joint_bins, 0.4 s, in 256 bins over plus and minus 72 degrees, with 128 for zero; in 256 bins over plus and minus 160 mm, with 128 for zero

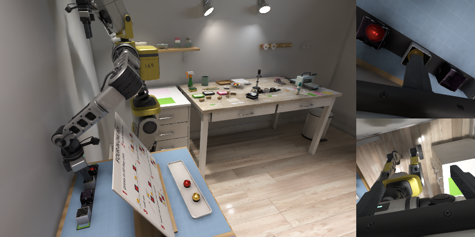R joints 157 47 -99 115 -31 106 -107, 228 -170 1310, 0 0 -100, 0 -100 0, 110. L joints 46 89 -84 101 86 -60 30, 264 470 822, -15 -5 -99, -31 95 0, 0. Torso joints 469. Base. Camera 80 1128 1372, -25 -86 -44, -96 28 -1

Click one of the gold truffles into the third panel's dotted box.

128 128 128 128 128 128 128 255 128 129 129 129 128 127 128 0 128 128 128 128
